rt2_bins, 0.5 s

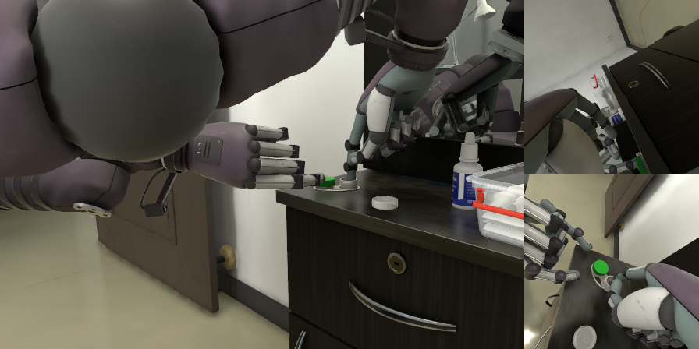R 662 -486 648, -10 -11 -99, 67 73 -15, 0, tips 34 88 105, 30 117 140, 6 31 67, -9 30 62, -21 30 57. L 636 -382 652, 85 -49 -20, 49 87 -2, 27, tips 15 -11 139, 15 -72 141, 6 -35 80, -9 -32 70, -22 -32 62. Camera 92 -680 789, 81 54 -21, 55 -84 -4

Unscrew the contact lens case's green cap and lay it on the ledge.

0 130 125 129 129 128 135 255 128 128 128 127 127 129 128 128 128 128 128 128 128 128 128 128 128 128 128 128 128 195 128 128 128 128 128 128 128 128 128 128 128 128 128 128 128
